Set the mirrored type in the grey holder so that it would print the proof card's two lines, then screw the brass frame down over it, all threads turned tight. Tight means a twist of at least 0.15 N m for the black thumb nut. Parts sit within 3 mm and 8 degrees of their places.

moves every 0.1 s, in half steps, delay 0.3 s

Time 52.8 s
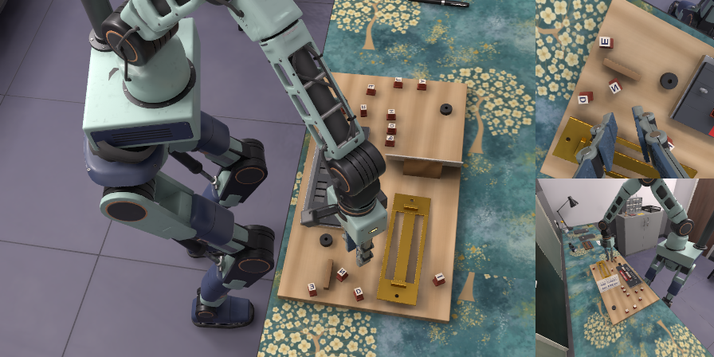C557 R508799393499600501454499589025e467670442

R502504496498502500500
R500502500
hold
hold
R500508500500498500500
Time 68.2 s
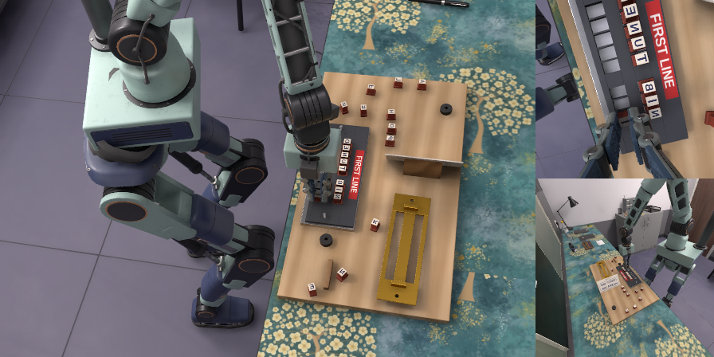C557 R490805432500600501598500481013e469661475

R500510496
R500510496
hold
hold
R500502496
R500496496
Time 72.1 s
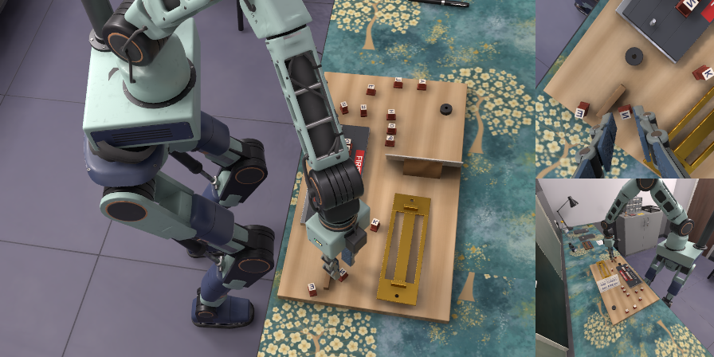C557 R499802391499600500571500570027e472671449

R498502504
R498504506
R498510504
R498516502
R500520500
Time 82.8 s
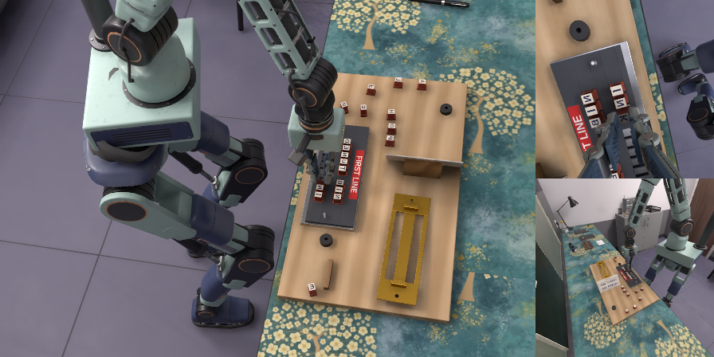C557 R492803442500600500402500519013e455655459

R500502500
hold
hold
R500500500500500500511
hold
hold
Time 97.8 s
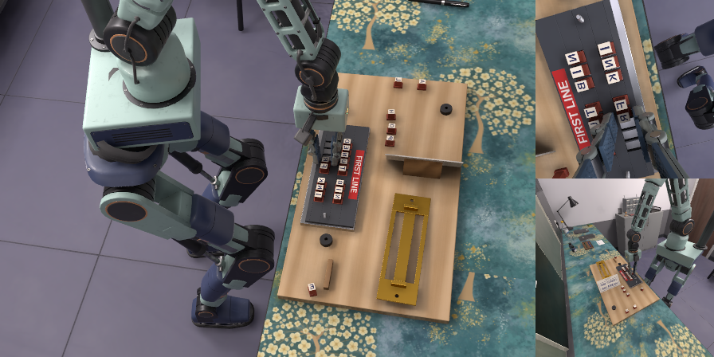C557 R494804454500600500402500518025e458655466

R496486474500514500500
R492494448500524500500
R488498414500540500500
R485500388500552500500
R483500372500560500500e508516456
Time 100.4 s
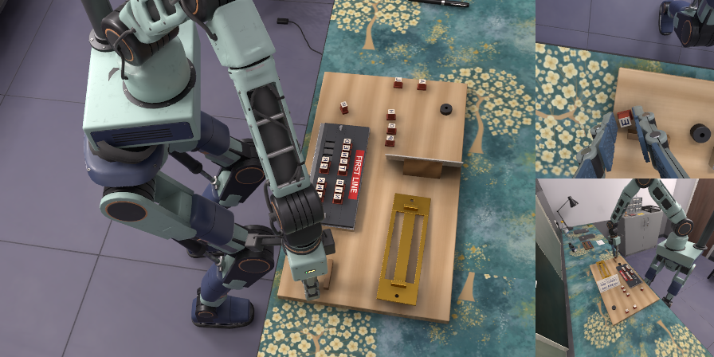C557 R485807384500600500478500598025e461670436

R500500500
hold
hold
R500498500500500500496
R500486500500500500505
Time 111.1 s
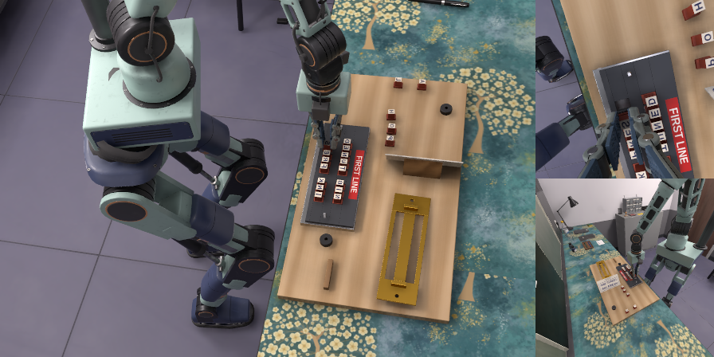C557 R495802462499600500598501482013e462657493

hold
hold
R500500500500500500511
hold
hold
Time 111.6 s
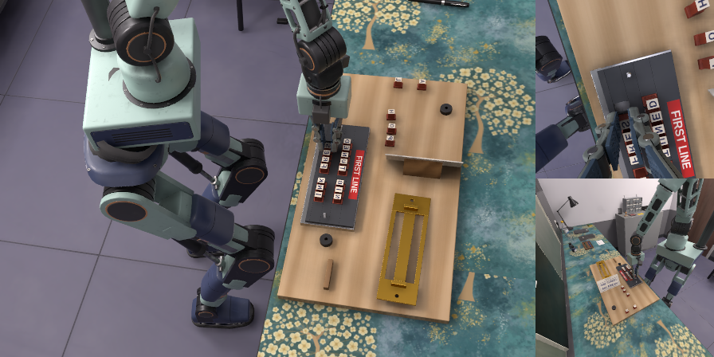C557 R495805462500600500598500482013e464658492

hold
R500498500
R500492500
R500482500
R506474504500498500500
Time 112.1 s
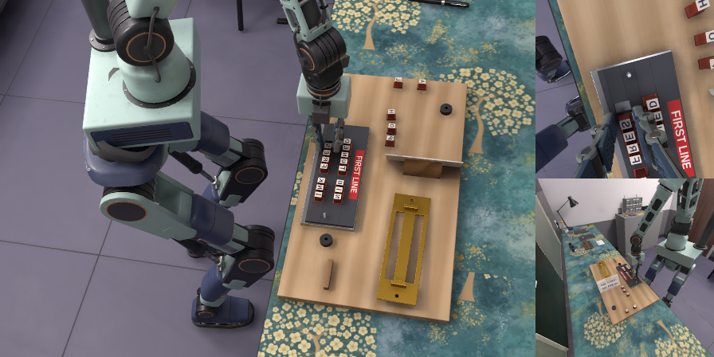C557 R495805462500600500598500482025e464658492

R518470512
R542478526500496500500
R562490538500492500500
R576498548500490500500
R582500552500490500500
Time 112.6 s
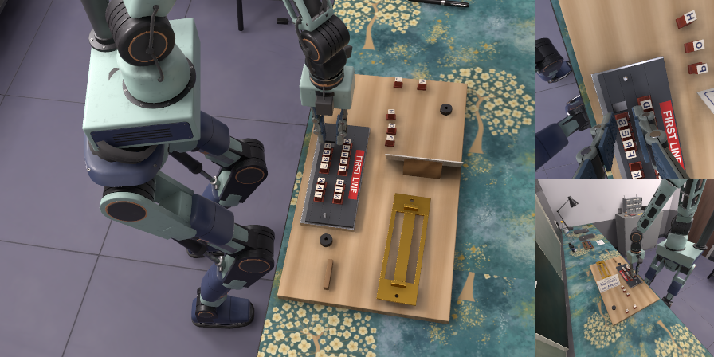C557 R498799464500600500599500483025e460656494

R588502554500490500500
R582506550500490500500
R570514544502490498500
R554522534502492498500
R532520518
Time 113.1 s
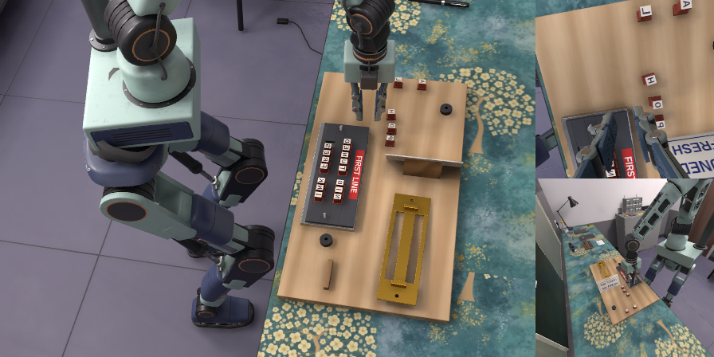C557 R520799477499600499600501492025e467663503

R514514508
hold
hold
hold
R502502496
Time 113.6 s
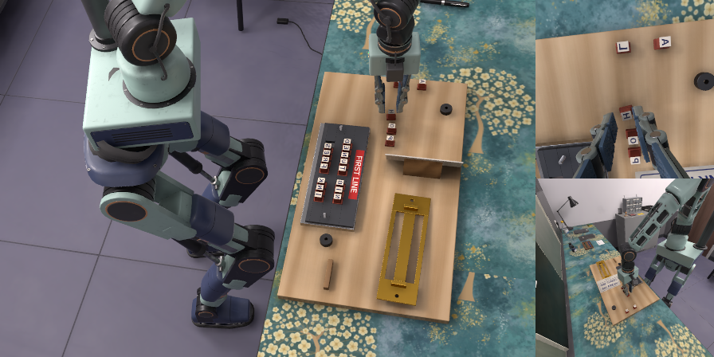C557 R530803483499600500600501496025e474670507

R504504492
R502510492
R500516496
R500518500
R500516502
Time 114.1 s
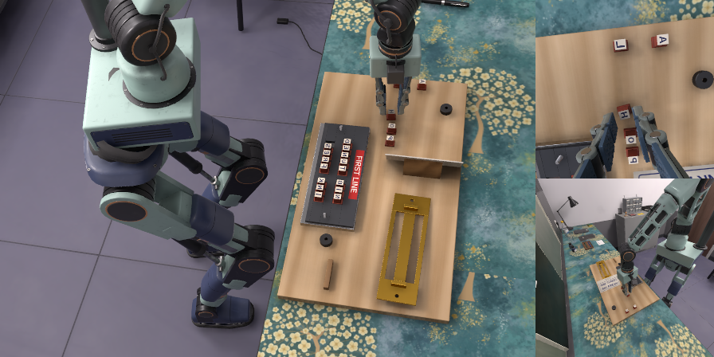C557 R530804482500600500600500496025e474670506

R500510500
R500504500500500500485
hold
R500500500
hold
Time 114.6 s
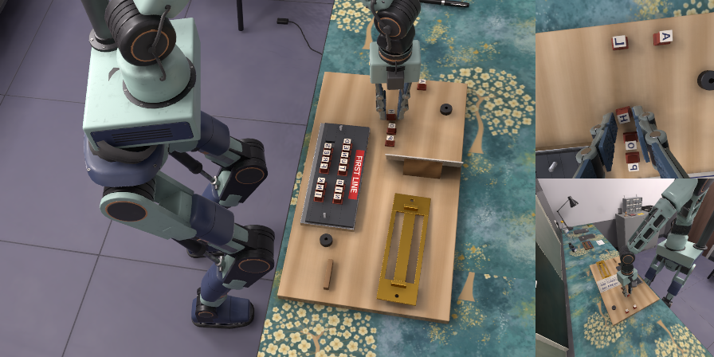C557 R530807482500600500600500496025e476672506

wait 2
R500498500500500500496
R500490500500500500505
R500478500
R496466498500490500500e480482504
R490456496500476500500
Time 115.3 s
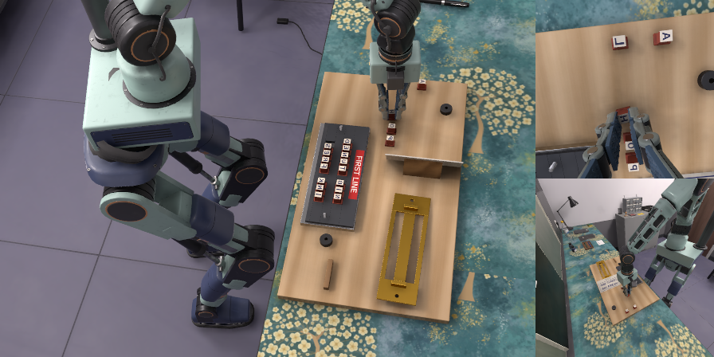C557 R530807482500600500600500496013e476672506

R478454490498448500500
R468454484498420500500
R460464482500400500500
R458476482500392500500
R458490480500390500500
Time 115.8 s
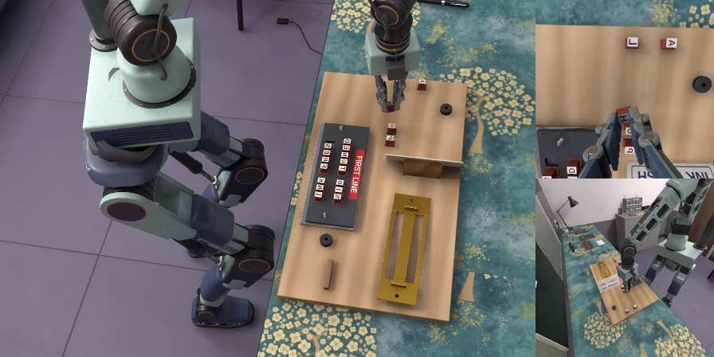C557 R528798481500600500599500516013e470666504

R456496480498388500500
R456500480498388502500
R456500480498386502500
R456500480500386500500
R456500480500386500500
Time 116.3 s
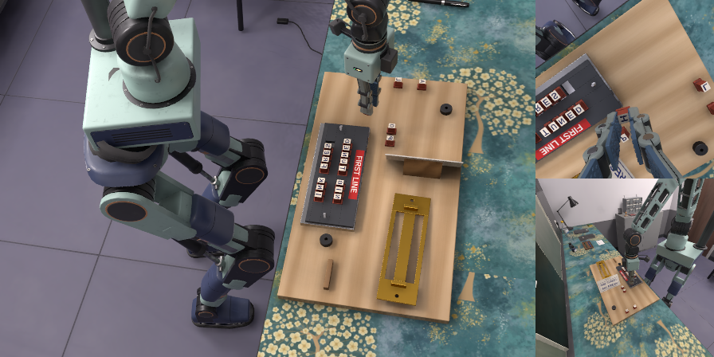C557 R517792476501600500540500591013e461656491

R456502480500388500500
R456508480498388502500
R458516480498394500500
R464524484500406500500
R476530488500434500500
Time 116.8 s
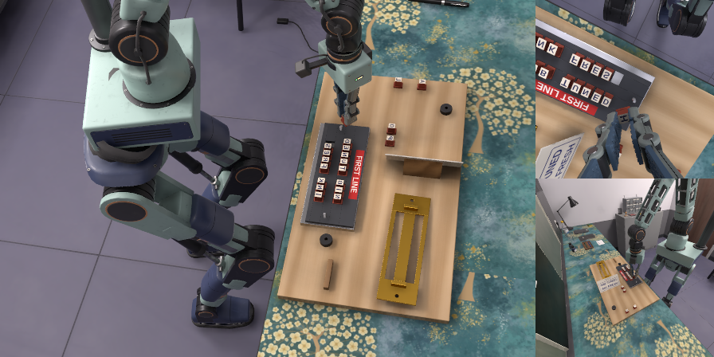C557 R505792470500600500441500580013e454652480

R486530494500462500500
R494524498500484500500
R500516500
R500508500
hold
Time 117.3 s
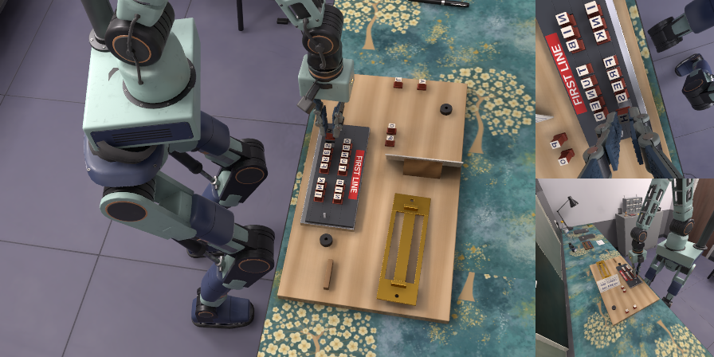C557 R497799467500600500402500521013e454652473

hold
hold
R500504498500498500500
R500508496
R500510496
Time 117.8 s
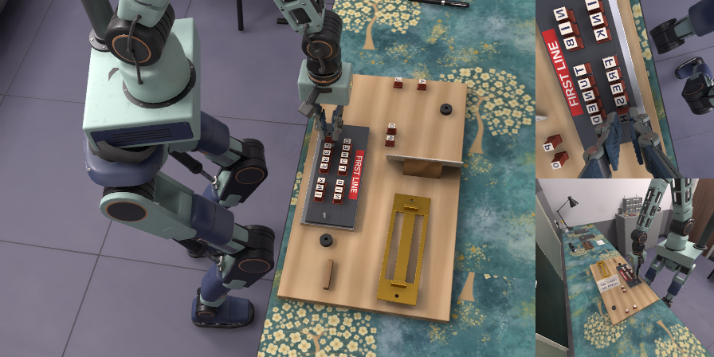C557 R497801467500600500402500519013e456653472

R500510498
R500512500
R500512500
R500508500
hold
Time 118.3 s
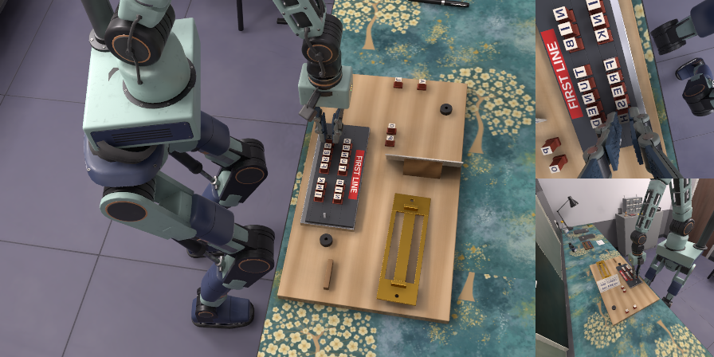C557 R497803466500600500402500518013e458654471

hold
R500500500500500500511
hold
hold
hold
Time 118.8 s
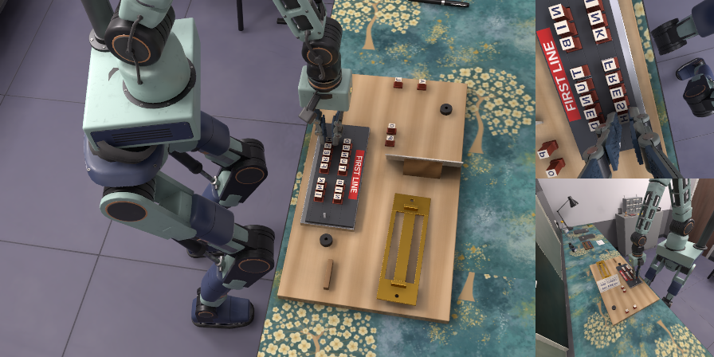C557 R496804466500600500402500518013e459655471

R500498500500500500540
R502486498500500500540
R506470492500500500540
R516450468500500500540
R530440442500502500530
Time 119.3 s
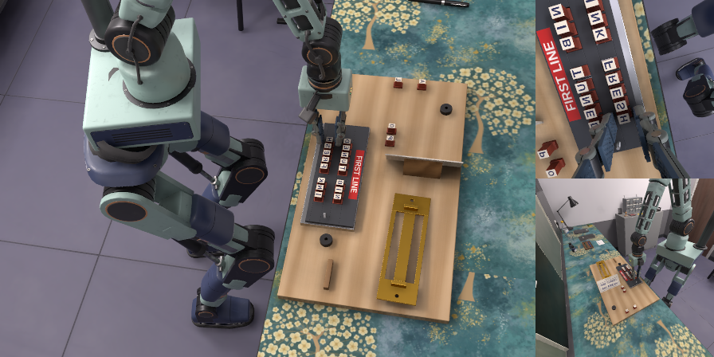C557 R496804466500600500402500518030e459655471

R544448416e488496482
R552466400
R558486392
R559498390498502500500
R559502388498504500500
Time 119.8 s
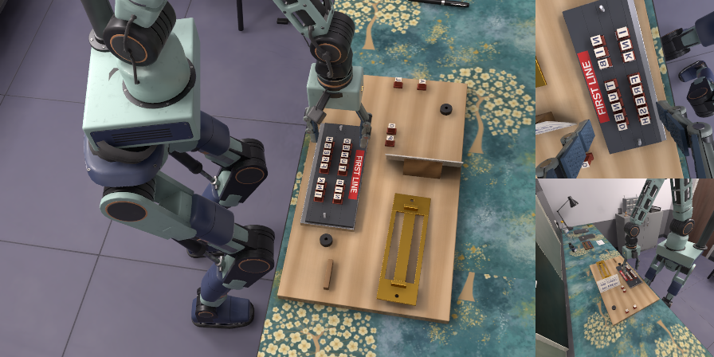C557 R503792455501600500402500519085e452652469

R559506388
R559520390
R556536396498502498500
R548548412
R538554430498502498500
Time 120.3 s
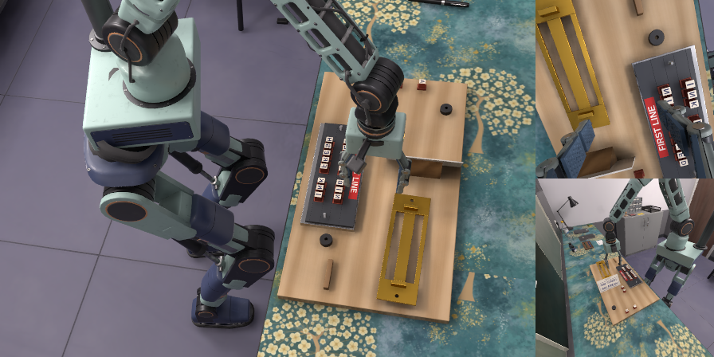C557 R519791425499600501402499521085e463661455

R524546458
R510528486
R504512500
hold
hold
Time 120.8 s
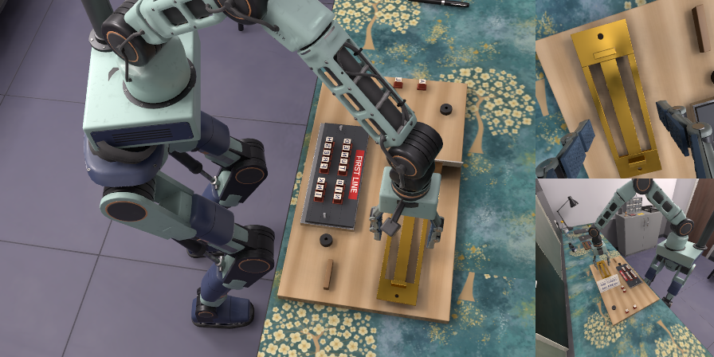C557 R530803404499600501402499522085e474677442

hold
R498506500496500502500
R498512500492500504500
R498516500490500504500
R498518498492500502500
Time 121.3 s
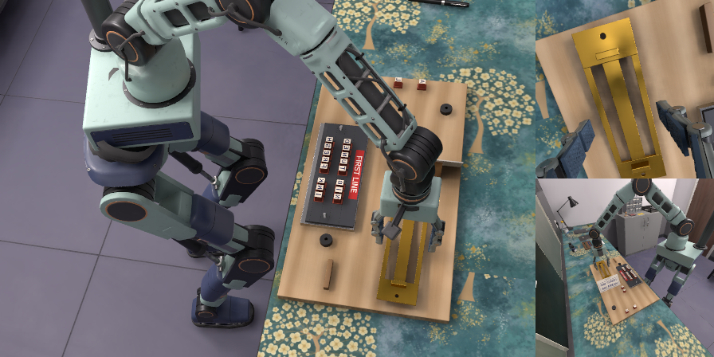C557 R531804404500600500402500522085e474678441

R500518500
R500514500
hold
R500502500500500500475
hold
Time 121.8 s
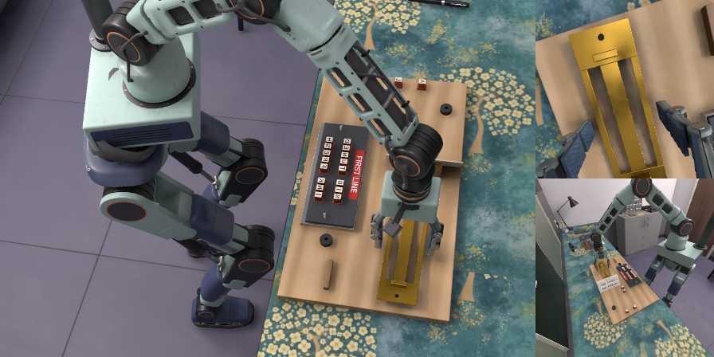C557 R530808404498600494402499522085e477679444

hold
hold
hold
hold
R498498500
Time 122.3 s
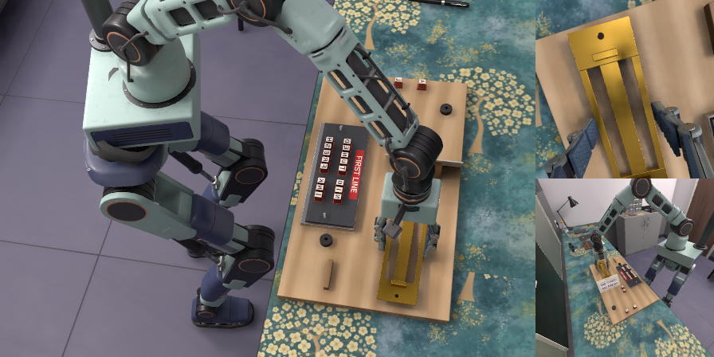C557 R530809404498600494402499522072e478680444

R500484500502500500500
R498464500506500498500
R496440506508500496500
R488424518510500496500
R474416538
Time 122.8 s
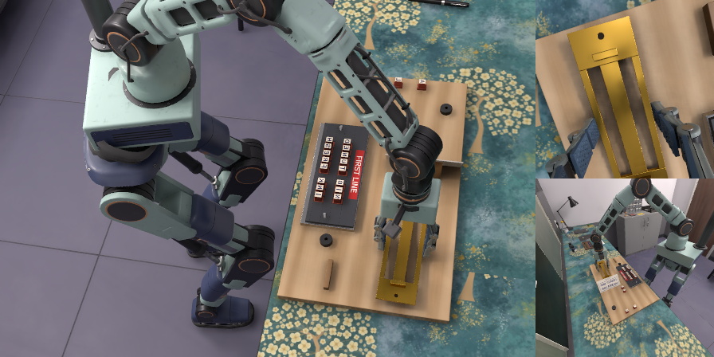C557 R530809404497600494402499522072e477680444

R458418556
R448436572500498500500
R444454578
R442476578502498502500
R440492582502498502500
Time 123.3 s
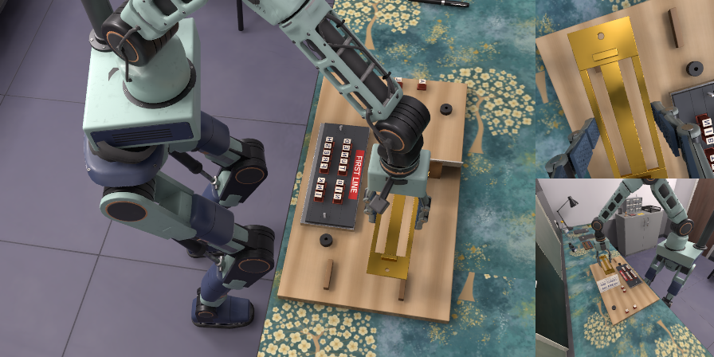C557 R524790411500600500402501522072e465666448

R442506580
R444516578500498502500
R446534574
R452548566502498502500
R466558546
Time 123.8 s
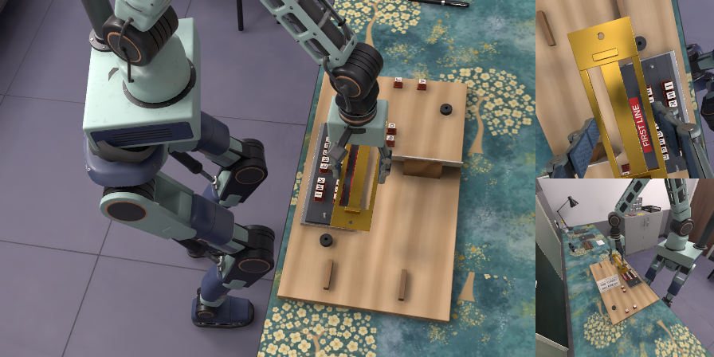C557 R509785432501600500402501520072e452653461

R482556524
R492542510
R498526502
R500508500
hold
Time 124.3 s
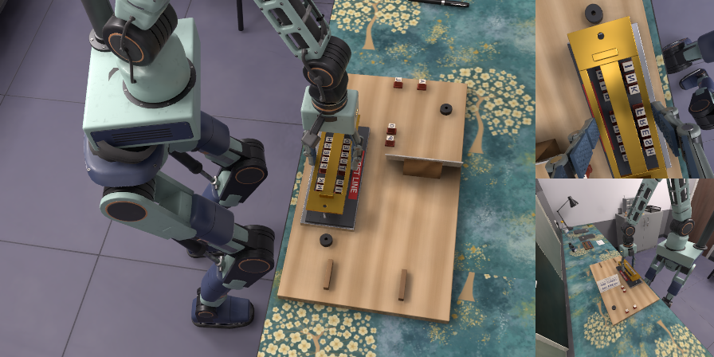C557 R498798447500600500402500519072e454653463

R500496500
hold
hold
R498498500
R498500500500498500500
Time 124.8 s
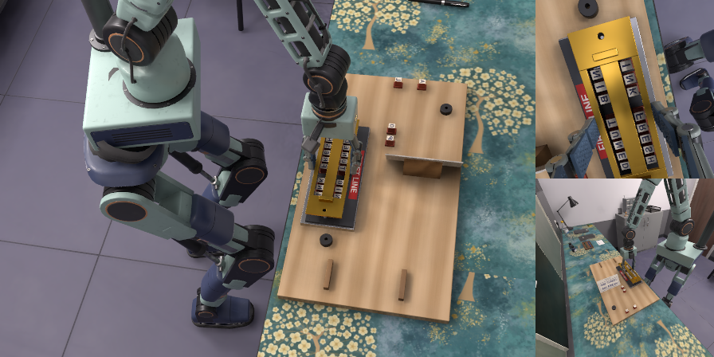C557 R498801447500600500402500519072e457655462

Re504500506
R500500500
R500502500
R500502500
R500502500
R500502500
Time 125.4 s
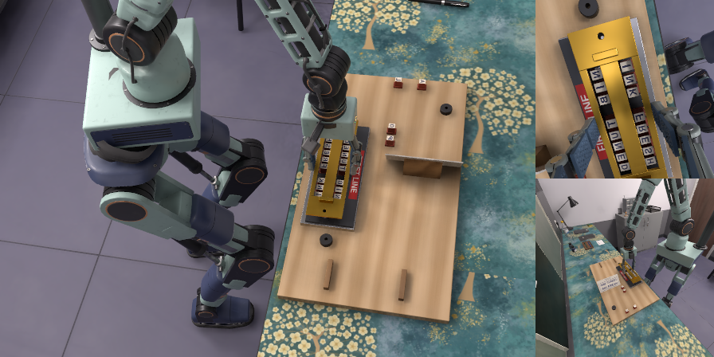C557 R497802447500600500402500518072e457655463

hold
hold
hold
R500498500
hold
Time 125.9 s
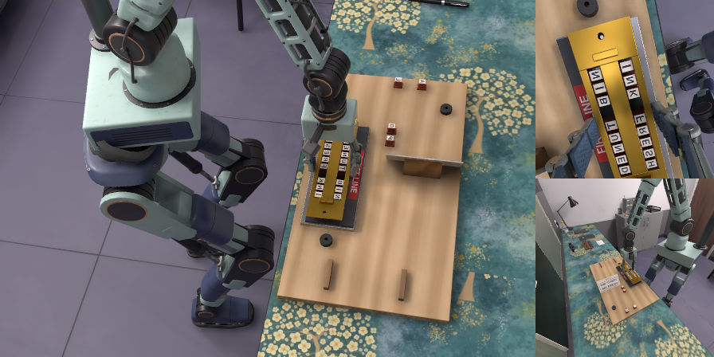C557 R497803447500600500402500518072e458656463

R500500500
R500502502
R500504502
R500504500
hold
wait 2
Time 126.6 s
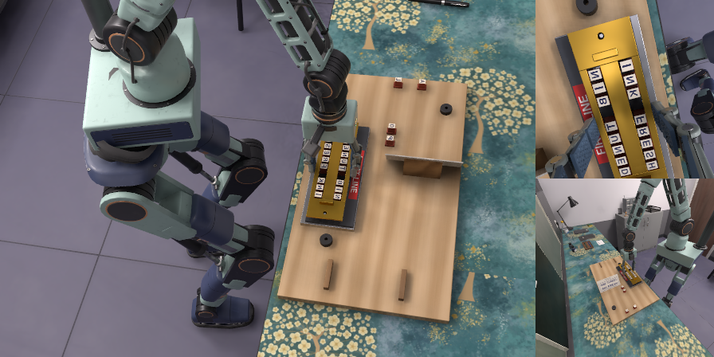C557 R498804447500600500402500518072e459656462

R498500498
R498502498
R500506498
R500506498
R500506498
R500504498500500498510
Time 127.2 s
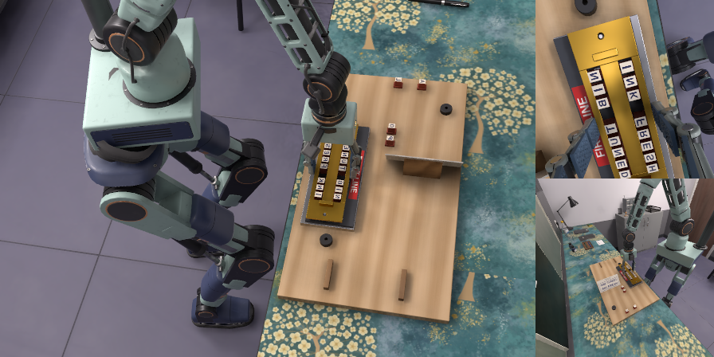C557 R497805447500600500402500518072e460657462

R500502498500500498507
hold
hold
hold
R498490498
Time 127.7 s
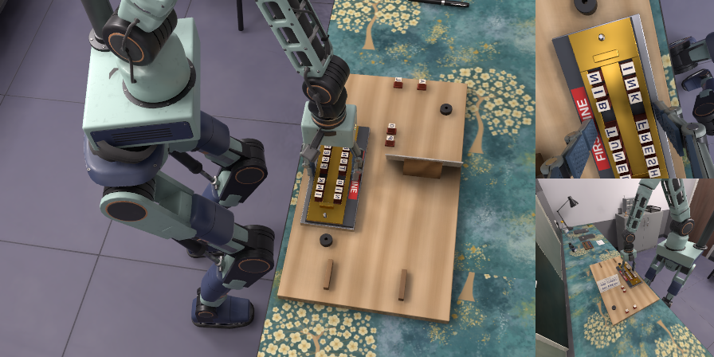C557 R498807446500600500402500518079e461658461

R498478492500500500460
R496470472500500500460
R494470448500502500461
R490480422
R486492404500502502500
R486500400
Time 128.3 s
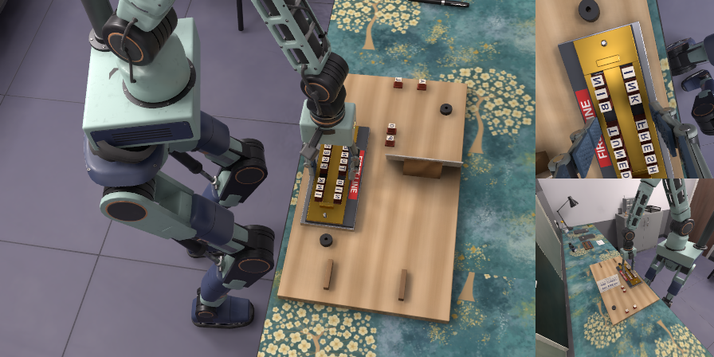C557 R497803444501600500402501518061e458656461

R486502402498502500500
R488510416
R490516434
R494516462
R498512486
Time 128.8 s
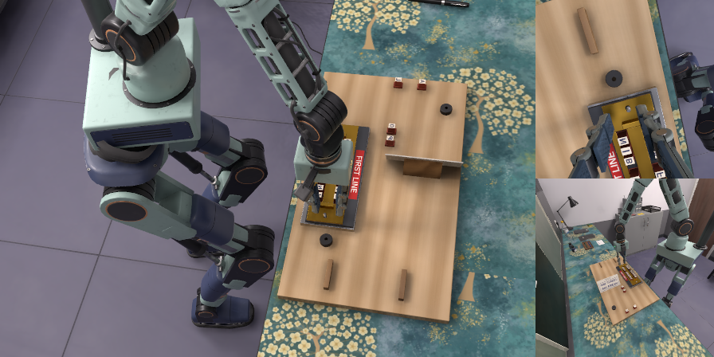C557 R494800420500600501402500520034e454658449

hold
hold
R500500500
hold
R500502500
